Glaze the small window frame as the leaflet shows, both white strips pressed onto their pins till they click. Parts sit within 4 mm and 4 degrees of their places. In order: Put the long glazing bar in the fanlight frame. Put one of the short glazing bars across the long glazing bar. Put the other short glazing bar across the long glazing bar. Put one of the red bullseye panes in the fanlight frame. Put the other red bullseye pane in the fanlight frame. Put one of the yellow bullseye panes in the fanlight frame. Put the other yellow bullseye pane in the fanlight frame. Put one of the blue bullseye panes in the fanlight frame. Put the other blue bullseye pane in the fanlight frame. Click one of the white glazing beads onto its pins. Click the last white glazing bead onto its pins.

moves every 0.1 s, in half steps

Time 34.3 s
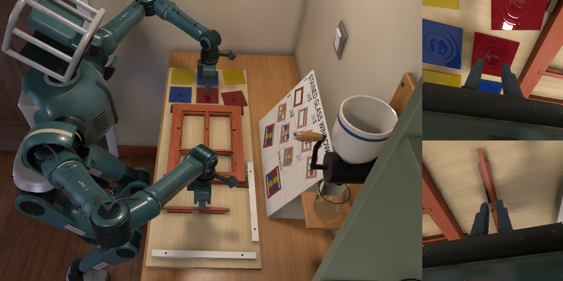C548 R504762427501600500499500400015e453700372 L508763562500600499499499400032e449698608

hold
R502514499
R502526499
R502532499
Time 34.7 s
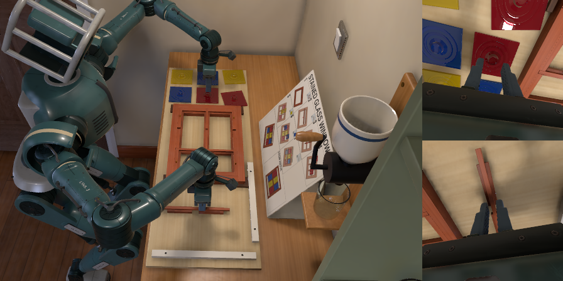C548 R504766426501600500499500400015e454701372 L508763562500600499499499400032e449698608

R501530502
R501524502
R500514500
R500506500
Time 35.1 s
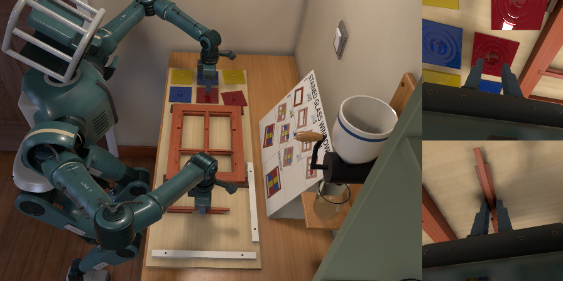C548 R505770427501600500499500400015e454703372 L508763562500600499499499400032e449698608

hold
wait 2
R500500500500500500485
hold
hold
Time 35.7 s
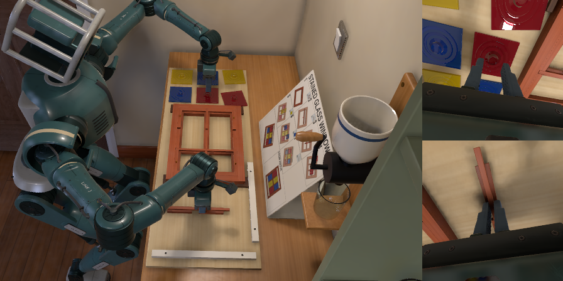C548 R504770427501600500499500400008e454703372 L508763562500600499499499400032e449698608

hold
R500492500
R500476500
R501454502e496476502
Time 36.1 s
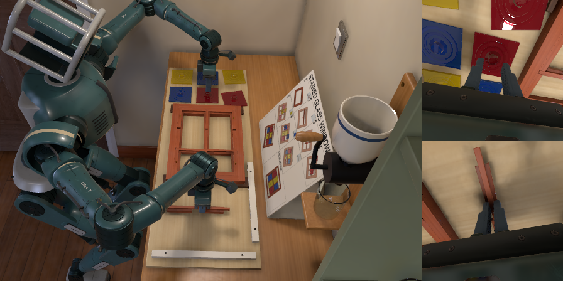C548 R505768427501600500499500400007e454702372 L508763562500600499499499400032e449698608

R501434506
R502438524
R505460547501500502500
R507482571
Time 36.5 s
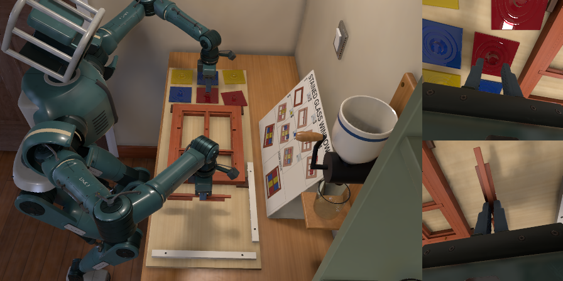C548 R505757430501600500499500400007e456697375 L508763562500600499499499400032e449698608

R509494593503500501500
R510500606504500500500e552486567
R511500608
R511500608504500500500
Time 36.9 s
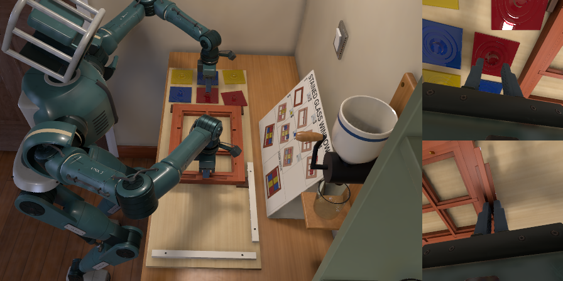C548 R507756453500600502499502400007e467694389 L508763562500600500499500400032e449698608

R511500608506500499500
R509502609508500498500
R509500609508500498500e533498582
R511500608506500499500
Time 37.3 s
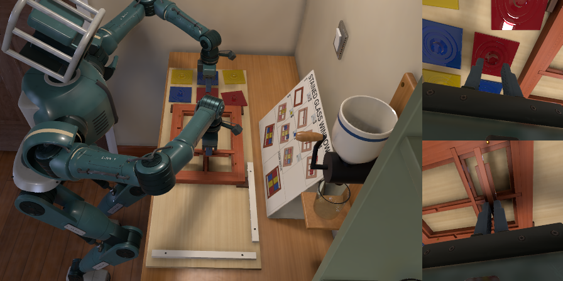C548 R509756476500600507499507400007e476694406 L508763562500600500499500400032e449698608

R511498608504500500500
R511500608504500500500
R510500606
R508508595504500498500
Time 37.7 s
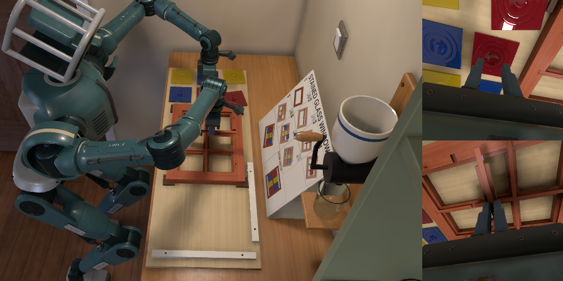C548 R511756496500600509499509400007e480696427 L508763562500600500499500400032e449698608

R507520576504500498500
R506528549
R503528523
R501522506
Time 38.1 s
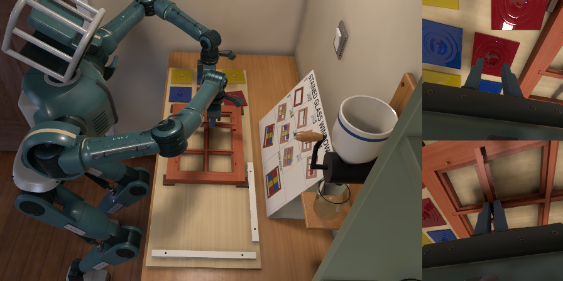C548 R513760510500599510499510401007e481700438 L508763562500600499499499400032e449698608

R500512500
R500506500
hold
hold
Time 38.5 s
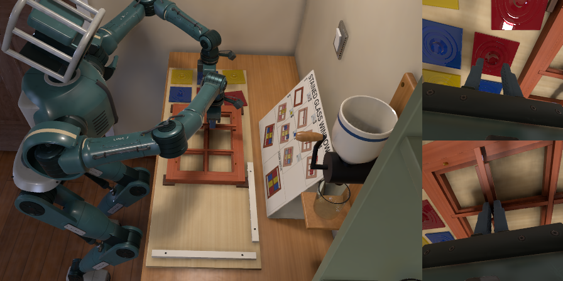C548 R513763511501599511499511401007e481701438 L508763562500600499499499400032e449698608

hold
R502508499 L497514499
R504516498 L496528497
R502518499 L499534498
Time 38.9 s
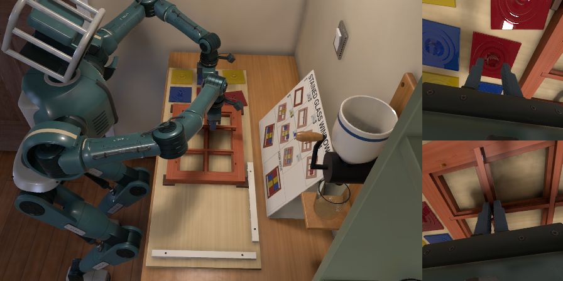C548 R513765511501599511499511401007e481702438 L507767562499600499499499400032e449699608

R500514500 L500530500
R496510500 L500522500
R494506501 L500514500
R496508500 L500508500
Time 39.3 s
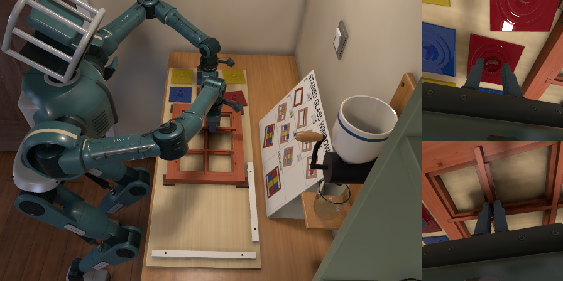C548 R513766511501599510499510401007e481703437 L507771562499600499499499400032e450701608

R499506498
R501504493
R501504490
R502508495493500499500
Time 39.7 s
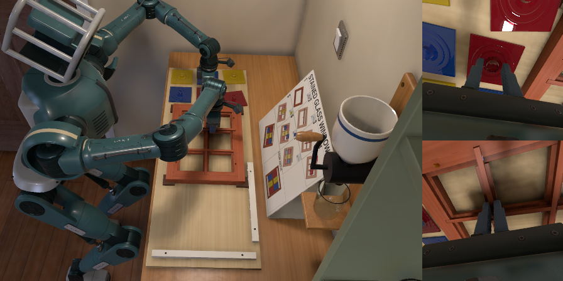C548 R513767510501599511499511401007e481703436 L507772562500600499499499400032e450701608

R502508499484500500500
R503508501484500500500
R501506502488500499500
hold
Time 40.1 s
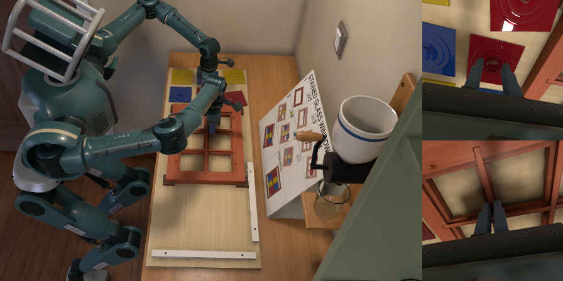C548 R513769510500600501499501400007e481703443 L507771562500600499499499400032e450701608

hold
hold
R500502500500500500521 L500500500500500500468
hold
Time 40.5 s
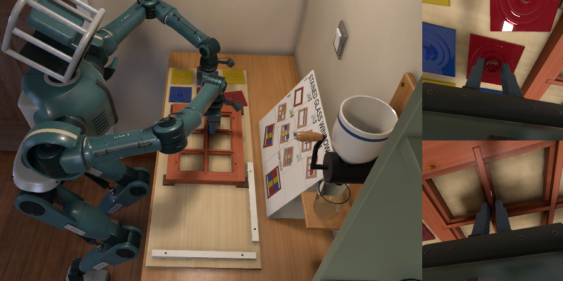C548 R513769510500600500499500400017e481703443 L507771562500600499499499400026e450701608

hold
hold
hold
hold
R500490500 L500492500
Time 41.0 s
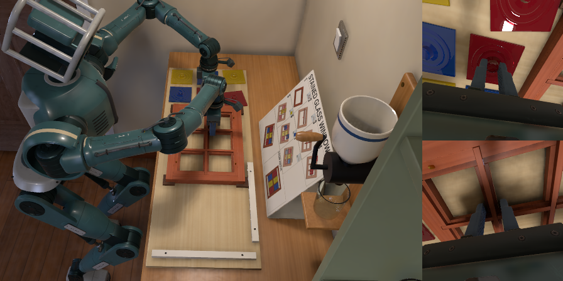C548 R513769510500600500499500400028e481703443 L507771562499600500499499400020e450701608

R500474500e497482499 L500476500
R499460489e497470490 L501454497
R496450472 L499434494
R493456449 L498436483
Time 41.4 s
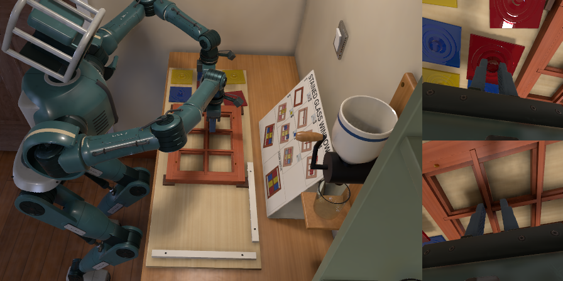C548 R512760506501600501499501400028e480698440 L507761561500600499499499400020e449698608

R489476424 L495458466
R487494405 L493482449e519480481
R485500397 L491494432e530480470
R485500397 L489498422e536482465
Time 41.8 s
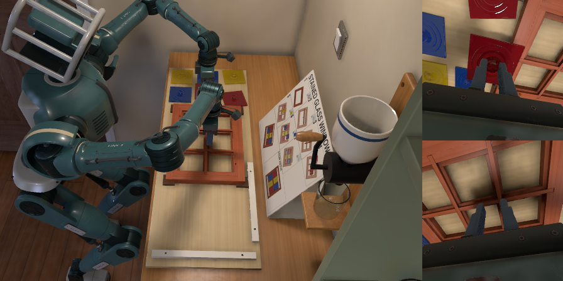C548 R509758486501600501499501400028e479694421 L506757549500600500499500400020e453694604

R485502397 L488500418e538486461
R484502395 L487500416e537486459
R484500395 L488500415e539486454
R486500394 L487500414e540488449
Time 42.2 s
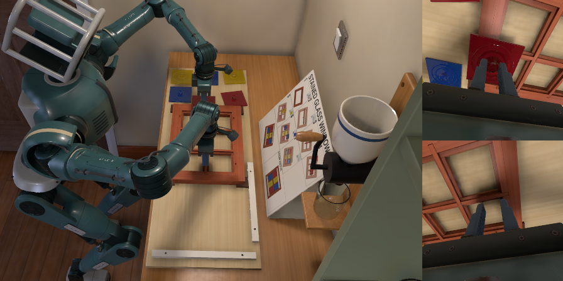C548 R506758467501600501499501400028e473694400 L503757534499600500499500400020e461691595

R484500395 L488500415e539488445
R484500395 L488500415e537488442
R485500397 L488498415e534488441
R485500397 L488498415e532490437
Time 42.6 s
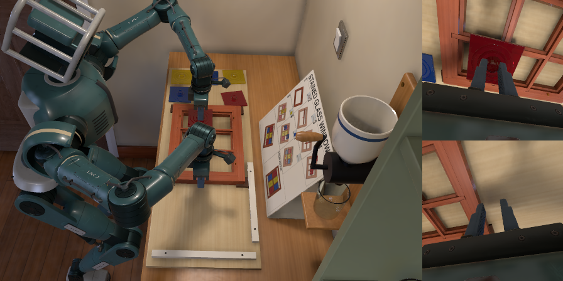C548 R503759445501600501499501400028e462695382 L501757516499600500499500400020e469688582

R484500395 L487500416e529492436
R484500395 L487500416e527494433
R485500397 L488500415e526496429
R485500397 L489500417e521498430
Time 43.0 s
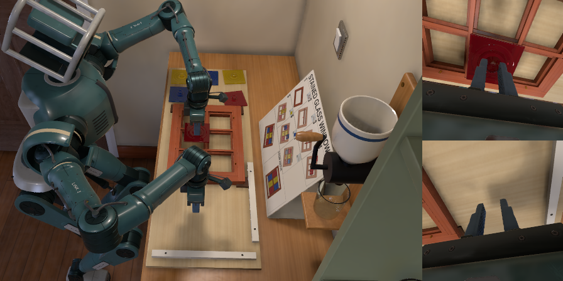C548 R499759420501600501500501400028e448698368 L498757496499600500499500400020e475687568

R485500397 L488500418e517498427
R485500397 L488498418
R486500398 L488498423
R487502409 L490504435
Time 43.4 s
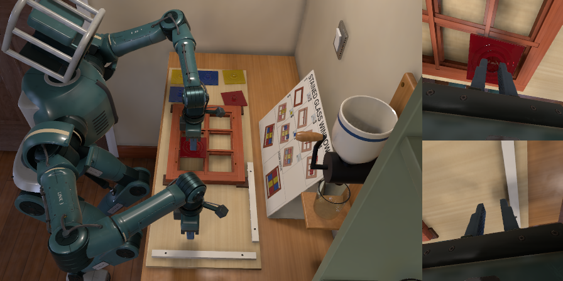C548 R496759398501600501499501400028e433704359 L495757479499600500499500400020e478687552

R491506428 L494514451
R493512454 L497520470
R497518477 L500524487
R500518491 L500520496
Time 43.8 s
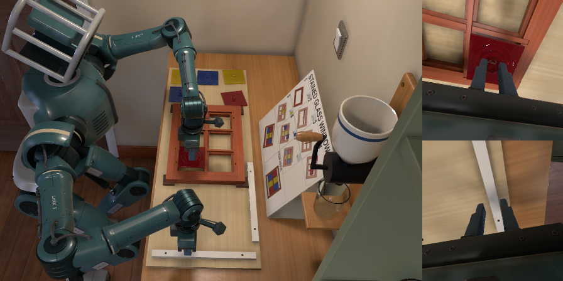C548 R494762389501600501499501400028e427707357 L495762473499600500499500400020e479690545

R500512500 L500512500
R500506500
hold
L500500500
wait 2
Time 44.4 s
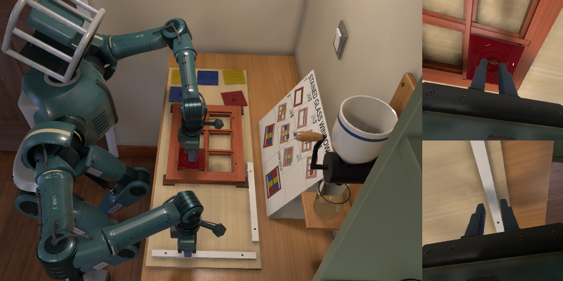C548 R495763389501600500499500400028e427707357 L495763473499600500499500400020e480691545

L498506501
L498512501
L498514501
L498510501
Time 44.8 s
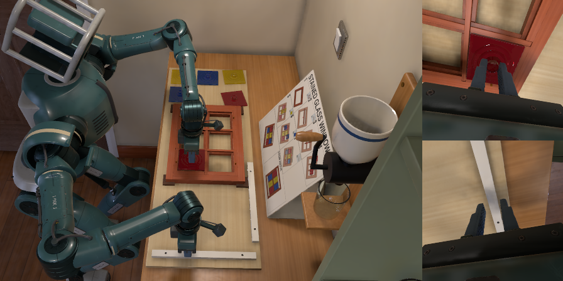C548 R495763389501600500499500400028e427707357 L494765473499600500499500400020e480692545

L495506503e498494501
L494506506
L497506504
L500510500
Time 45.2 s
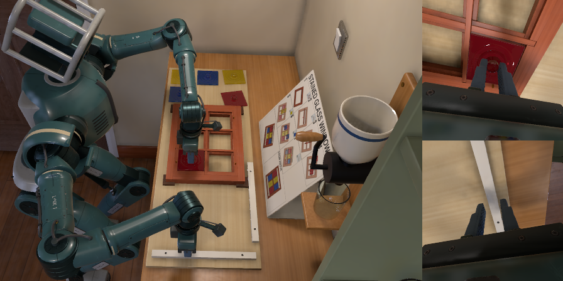C548 R495763389501600500499500400028e427707357 L494767474500600500499500400020e480691545

L501506497
hold
hold
hold
L500502500500500500512
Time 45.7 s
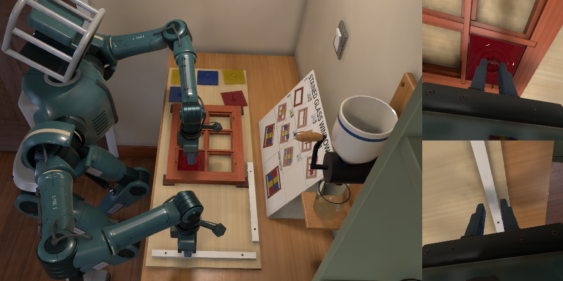C548 R495763389501600500499500400028e427707357 L494767474499600500499500400020e480692545

hold
hold
hold
L501490502
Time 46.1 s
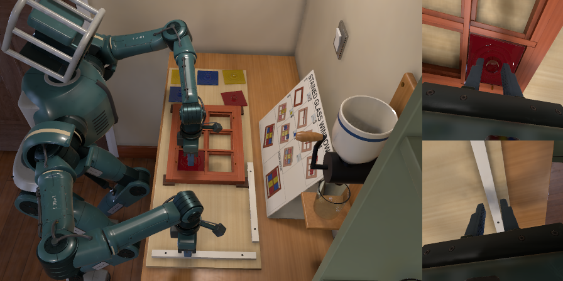C548 R495763389501600500499500400028e427707357 L494768474499600500499500400032e480692545

L502474504
L509464518
L518462538
L529472562
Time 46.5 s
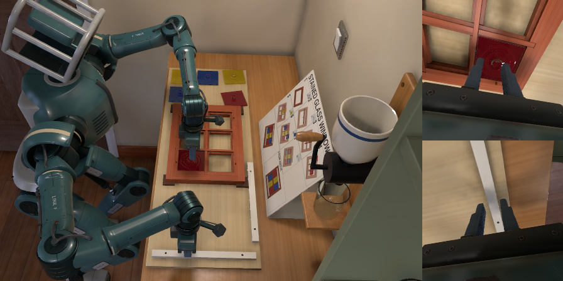C548 R495763389501600500499500400028e427707357 L496761477499600500499500400032e479690549

L537486580e490494567
L543498593e487498573
L547500595
L545500596
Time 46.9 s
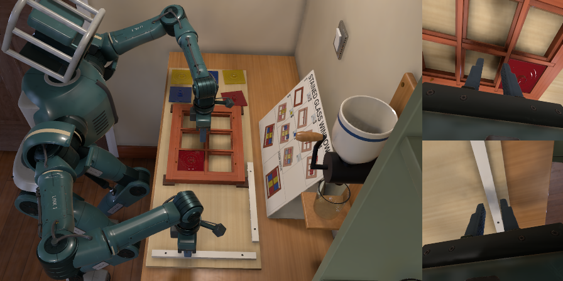C548 R495763389501600500499500400028e427707357 L504759496499600499499499400032e477689564

L545500596
L545500596
L545500596e478504553
L548500597
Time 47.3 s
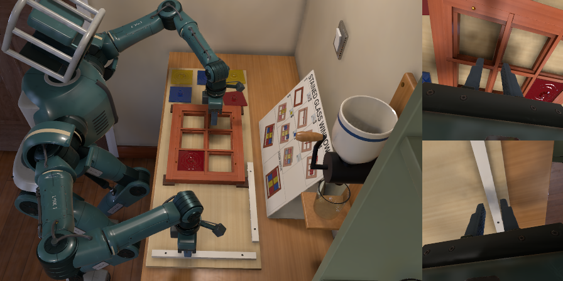C548 R495763389501600500499500400028e427707357 L514760516499600499499499400032e472692578

L547500595
L545502596
L545500596
L545498596e485508526
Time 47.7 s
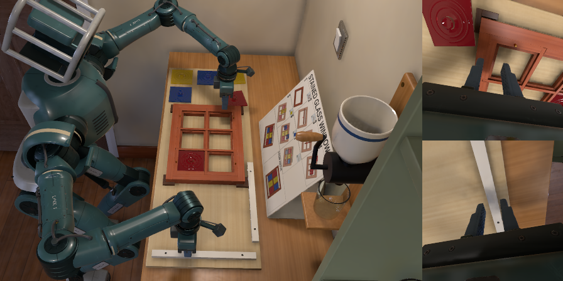C548 R495763389501600500499500400028e427707357 L524760537499600499499499400032e468695587

L544500594e488506520
L540502583
L531506565
L521512543
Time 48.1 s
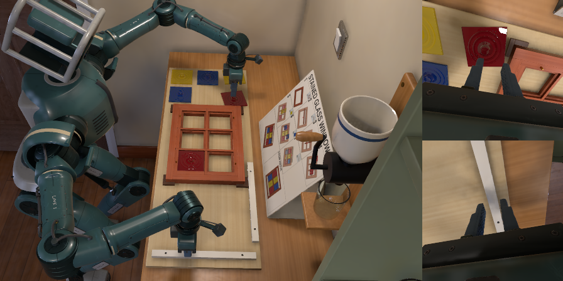C548 R495763389501600500499500400028e427707357 L532760553499600499499499400032e467697590

L511518521
L504518507
L501512502
hold
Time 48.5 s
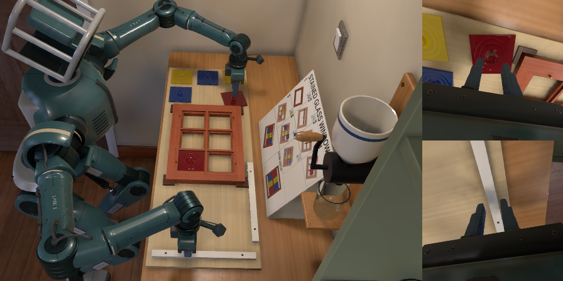C548 R495763389501600500499500400028e427707357 L534763557499600499499499400032e467699590

hold
hold
L502514499
L502528499
L500534500
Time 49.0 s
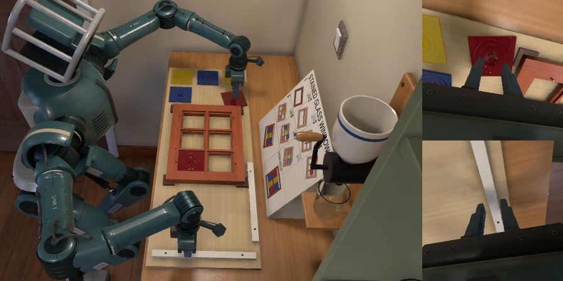C548 R494763389501600500499500400028e427707357 L534765557500600500499500400032e467700590

L500530500
L500524500
L500516500
L500508500
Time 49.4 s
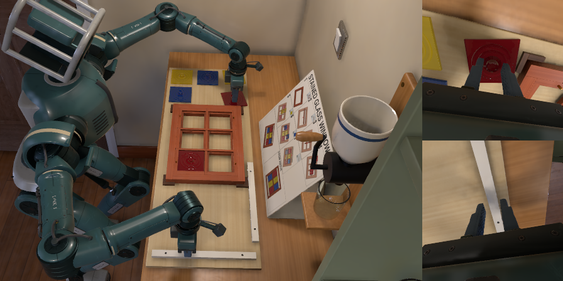C548 R495763389501600500499500400028e427707357 L534771557499600500499500400032e468703590

hold
hold
hold
L500498500500500500468
hold
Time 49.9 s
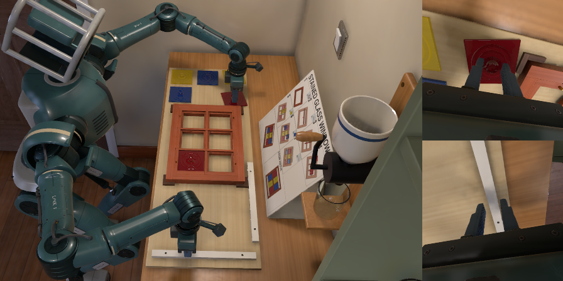C548 R495763389501600500499500400028e427707357 L534772557500600500499500400028e468703590

hold
hold
hold
hold
L500492500
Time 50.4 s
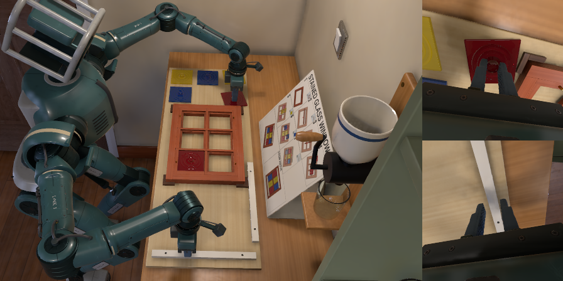C548 R495763389501600500499500400028e427707357 L534772558500600500499500400020e468703590

L500476500e497484499
L499452498e496472497
L497434495
L492438481500504500500
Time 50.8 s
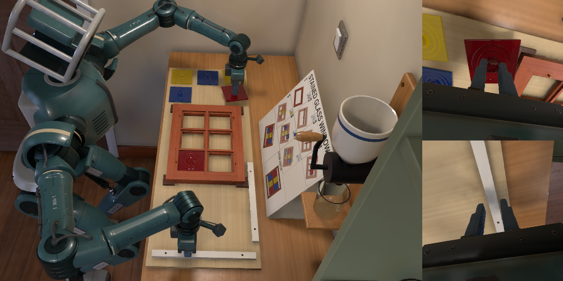C548 R495763389501600500499500400028e427707357 L534763557500600500499500400020e467698590

L483460459500508500500
L474482435500512500500
L465494414501516502500
L460498401500518500500e514484472
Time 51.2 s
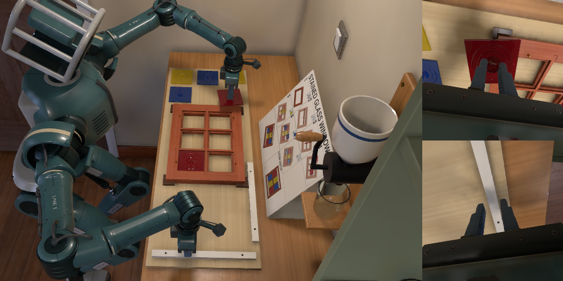C548 R495763389501600500499500400028e427707357 L527757542500600500489500401020e468695588

L459500399500520500500e516482466
L463504411500518500500
L470514428498512501500
L479524452498508501500
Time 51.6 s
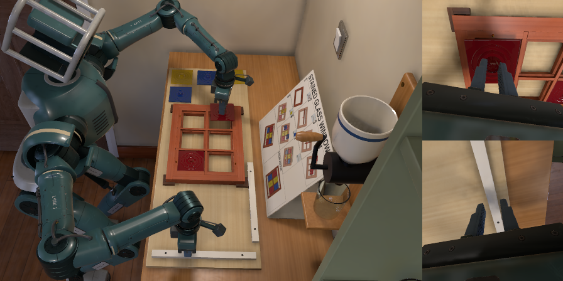C548 R495763389501600500499500400028e427707357 L520759524500600500478500402020e471693581

L490526478
L498520492
L499512498
L500504500
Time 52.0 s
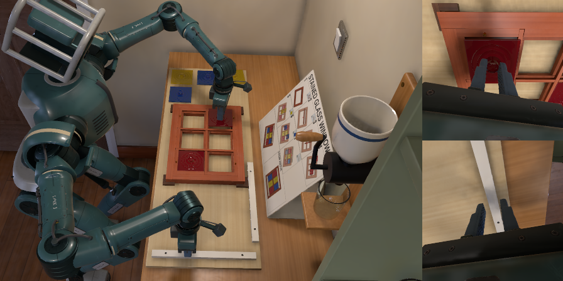C548 R495763389501600500499500400028e427707357 L519763522499600499477499403020e473695580

hold
hold
L500506500
L500512500
L498512501
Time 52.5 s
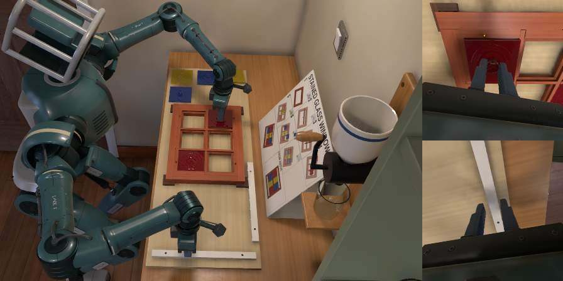C548 R495763389501600500499500400028e427707357 L519765522500600500477499403020e473696580

L498510501
L496508505
L494506506
L497506504
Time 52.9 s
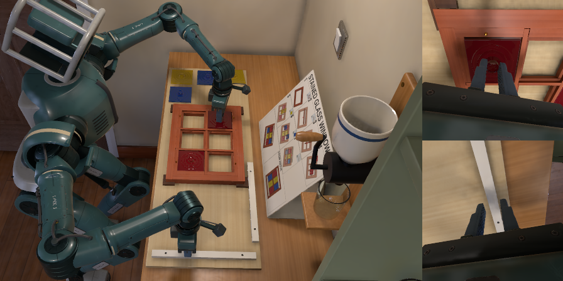C548 R495763389501600500499500400028e427707357 L519767523500600499477499403020e473697581

L502508499
L501508497
hold
hold
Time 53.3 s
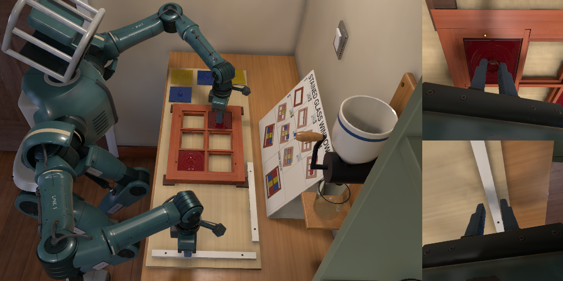C548 R495763389501600500499500400028e427707357 L519768523499600500477499403020e473697580

hold
L500502500500500500511
hold
hold
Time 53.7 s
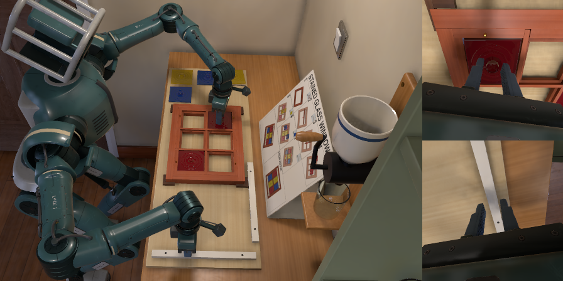C548 R495763389501600500499500400028e427707357 L519768523499600500477499403031e473698580

hold
L501490502
L502474504
L504462520e488478511
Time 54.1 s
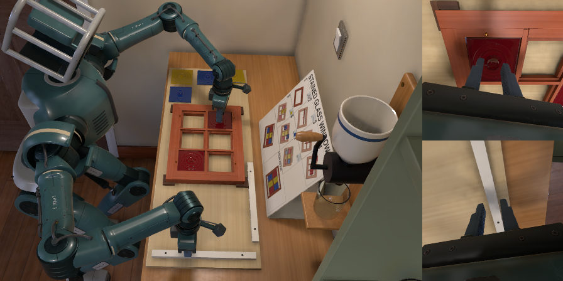C548 R495763389501600500499500400028e427707357 L519764524500600499477499403031e473697581

L509462543500498500500
L516472567500496500500
L520486587500494500500
L523496601500490500500
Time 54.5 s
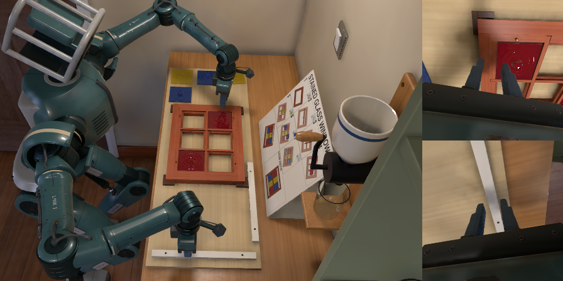C548 R495763389501600500499500400028e427707357 L522760536500600499479499402031e468695588

L523502606500488500500e472506540
L523502606500488500500
L525500605500488500500
L525500605501488502500
